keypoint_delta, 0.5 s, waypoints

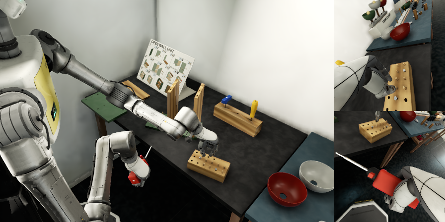R -132 909 706, -36 92 17, 87 40 -30, 0, tips 17 40 129, 23 58 132, 5 49 130, -11 57 130. L 190 889 826, 0 100 0, -100 0 -2, 5, tips 16 -35 135, 17 -66 136, 7 -47 80, -11 -43 71. Base. Camera 1736, 0 61 79, 100 0 0

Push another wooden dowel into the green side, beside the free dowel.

R500499501500500500500500500t491520493i499487495m500498499r500499500 L499500502496500499505500499t500500500i499499499m500500500r500500500 B500500500
